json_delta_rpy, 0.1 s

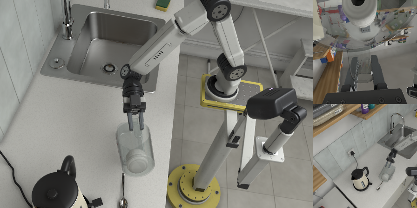R 421 330 1145, -25 95 -20, -97 -26 0, 22. Camera 404 868 1941, -3 -62 -78, -99 -11 13

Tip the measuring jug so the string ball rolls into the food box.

{"arm": {"position": {"x": 1.2, "y": -5.5, "z": -0.1}, "rotation": {"roll": 2.1, "pitch": 0.5, "yaw": 0.0}, "grip": 0.00}}
